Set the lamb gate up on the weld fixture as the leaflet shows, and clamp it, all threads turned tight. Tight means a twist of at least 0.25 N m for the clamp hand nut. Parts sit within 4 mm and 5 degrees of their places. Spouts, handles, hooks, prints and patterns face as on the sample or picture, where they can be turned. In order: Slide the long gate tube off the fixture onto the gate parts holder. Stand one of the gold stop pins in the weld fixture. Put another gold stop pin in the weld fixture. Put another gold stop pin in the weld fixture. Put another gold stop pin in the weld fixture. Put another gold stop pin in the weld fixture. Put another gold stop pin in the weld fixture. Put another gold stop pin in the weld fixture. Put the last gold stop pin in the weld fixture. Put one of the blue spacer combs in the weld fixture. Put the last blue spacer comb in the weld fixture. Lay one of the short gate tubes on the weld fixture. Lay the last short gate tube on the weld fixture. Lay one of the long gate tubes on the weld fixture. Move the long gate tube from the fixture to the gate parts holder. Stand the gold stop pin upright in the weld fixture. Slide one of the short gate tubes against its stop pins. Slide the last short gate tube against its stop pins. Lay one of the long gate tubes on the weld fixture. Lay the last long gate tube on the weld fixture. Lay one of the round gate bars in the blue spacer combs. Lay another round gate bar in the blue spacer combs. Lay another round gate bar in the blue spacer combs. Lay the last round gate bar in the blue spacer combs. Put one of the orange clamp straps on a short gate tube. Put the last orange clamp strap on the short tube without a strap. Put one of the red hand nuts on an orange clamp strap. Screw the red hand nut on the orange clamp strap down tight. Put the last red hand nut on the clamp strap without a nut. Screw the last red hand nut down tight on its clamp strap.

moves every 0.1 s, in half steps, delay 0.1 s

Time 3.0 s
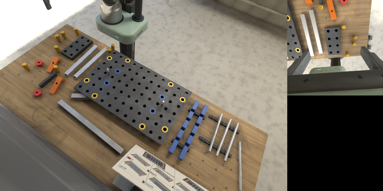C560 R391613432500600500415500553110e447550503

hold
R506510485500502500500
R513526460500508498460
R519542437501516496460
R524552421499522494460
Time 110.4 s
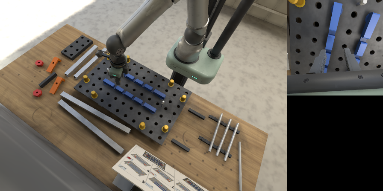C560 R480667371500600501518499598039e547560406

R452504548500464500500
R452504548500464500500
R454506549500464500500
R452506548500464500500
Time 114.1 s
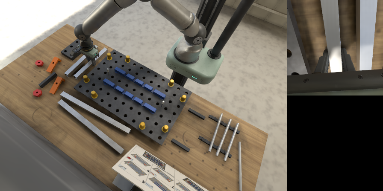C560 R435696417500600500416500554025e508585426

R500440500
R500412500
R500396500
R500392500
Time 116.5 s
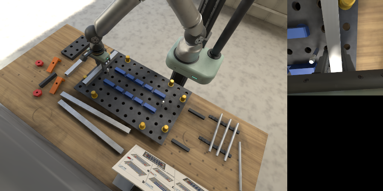C560 R454681397500600500416500554025e525569418

hold
R498508501
R495518503
R495520503
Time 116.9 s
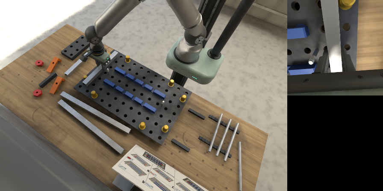C560 R454683397500600500416500554025e524570418

R497518503
R498512501
R498508501
R498502501
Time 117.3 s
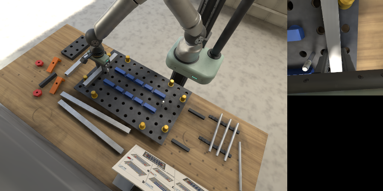C560 R453686397500600500416500554025e522572418

hold
hold
hold
R500502500500500500510
hold
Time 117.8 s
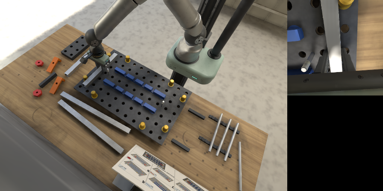C560 R453686398500600500416500554030e522572418

hold
hold
R500486500
R500462500
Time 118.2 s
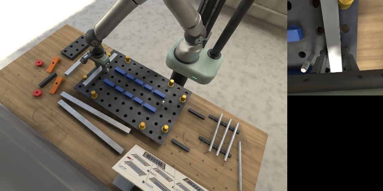C560 R453685398500600500416500554035e522572418

R492448508
R475450519
R453468534500498500504
R431486548
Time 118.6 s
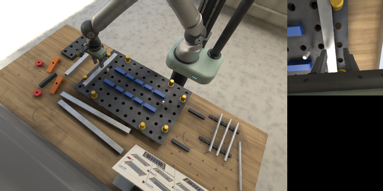C560 R447675402499600500415500553039e523570421

R421500558
R419504559500498500500
R419504557
R421508556502498500500
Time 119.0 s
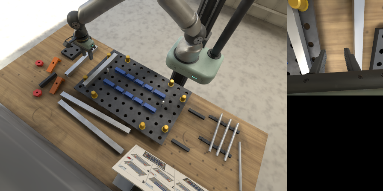C560 R430675414500600500415500552039e512580426

R436518547502498500500
R458530529
R480528514
R493514503
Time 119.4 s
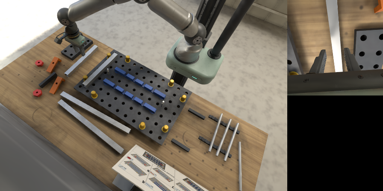C560 R420681422500600500414500551039e504589428

R498502500
R500500500500498500500
hold
hold
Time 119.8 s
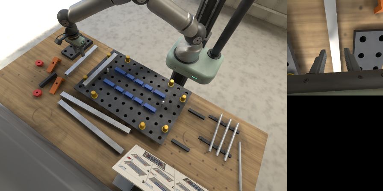C560 R419681422500600500414500551039e504590429

R502522499
R502546499498498500500
R502554500
R501548502
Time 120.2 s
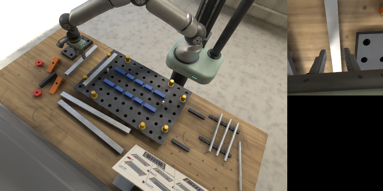C560 R420689422500600500413501550039e502593429

R500542500
R500534500
R500520500
hold
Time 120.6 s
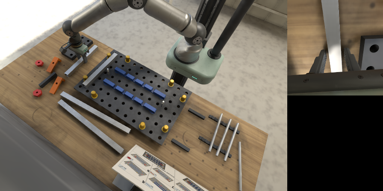C560 R420696422500600499413501550039e500596429

hold
R500498500500500500461
hold
hold
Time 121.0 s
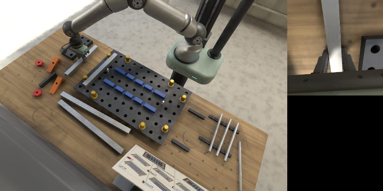C560 R420696422501600499413501550024e500596429

hold
R500496500
R500472500
R500440500
R502414499
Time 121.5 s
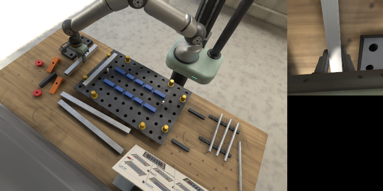C560 R420690422500600500413501550025e502593429

R508402494
R527408482
R546424470500502500500
R565444458
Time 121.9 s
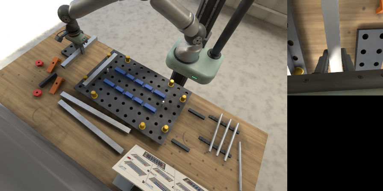C560 R426671418500600500414500551025e510582427

R580464449
R585482444
R585492442
R587496442500502500500
